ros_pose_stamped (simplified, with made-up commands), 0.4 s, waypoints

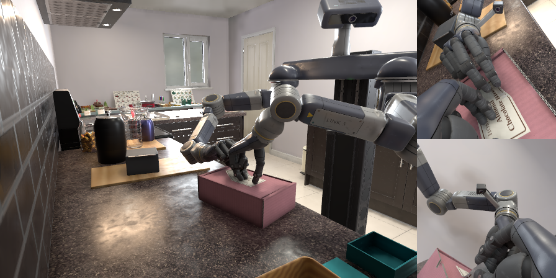R 494 -40 101, -1 88 -47, 0 47 88, 4, tips 16 37 124, 24 56 125, 6 56 124, -10 42 57, -22 41 52. L 525 19 89, 0 2 -100, -10 99 2, 24, tips 15 -27 124, 24 -65 125, 7 -67 125, -10 -40 66, -21 -39 60. Base. Camera 1024 492 350, -59 -77 -22, -79 61 -2
right_pose: {position: {x: 0.4936, y: -0.0401, z: 0.1005}, orientation: {x: 0.005, y: -0.858, z: -0.514, w: 0.005}}
right_gripper: {position: 0.0042}
right_thumb: {thumb_x: 0.0164, thumb_y: 0.0366, thumb_z: 0.1240}
right_index: {index_x: 0.0240, index_y: 0.0561, index_z: 0.1255}
right_middle: {middle_x: 0.0060, middle_y: 0.0557, middle_z: 0.1239}
right_ring: {ring_x: -0.0101, ring_y: 0.0421, ring_z: 0.0570}
right_little: {little_x: -0.0218, little_y: 0.0411, little_z: 0.0517}
left_pose: {position: {x: 0.5251, y: 0.0194, z: 0.0887}, orientation: {x: -0.052, y: 0.999, z: 0.008, w: 0.002}}
left_gripper: {position: 0.0242}
left_thumb: {thumb_x: 0.0154, thumb_y: -0.0266, thumb_z: 0.1242}
left_index: {index_x: 0.0238, index_y: -0.0648, index_z: 0.1249}
left_middle: {middle_x: 0.0067, middle_y: -0.0668, middle_z: 0.1246}
left_ring: {ring_x: -0.0099, ring_y: -0.0404, ring_z: 0.0658}
left_little: {little_x: -0.0212, little_y: -0.0391, little_z: 0.0596}
base: {forward: 0.0000, left: 0.0000, turn_left: 0.000}

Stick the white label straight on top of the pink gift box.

right_pose: {position: {x: 0.4939, y: -0.0403, z: 0.1016}, orientation: {x: 0.005, y: -0.857, z: -0.514, w: 0.006}}
right_gripper: {position: 0.0206}
right_thumb: {thumb_x: 0.0142, thumb_y: 0.0265, thumb_z: 0.1242}
right_index: {index_x: 0.0240, index_y: 0.0627, index_z: 0.1258}
right_middle: {middle_x: 0.0060, middle_y: 0.0617, middle_z: 0.1250}
right_ring: {ring_x: -0.0100, ring_y: 0.0401, ring_z: 0.0624}
right_little: {little_x: -0.0207, little_y: 0.0391, little_z: 0.0567}
left_pose: {position: {x: 0.5243, y: 0.0216, z: 0.0790}, orientation: {x: -0.051, y: 0.999, z: 0.018, w: -0.002}}
left_gripper: {position: 0.0314}
left_thumb: {thumb_x: 0.0147, thumb_y: -0.0262, thumb_z: 0.1243}
left_index: {index_x: 0.0251, index_y: -0.0755, index_z: 0.1270}
left_middle: {middle_x: 0.0071, middle_y: -0.0693, middle_z: 0.1265}
left_ring: {ring_x: -0.0100, ring_y: -0.0407, ring_z: 0.0650}
left_little: {little_x: -0.0210, little_y: -0.0391, little_z: 0.0597}
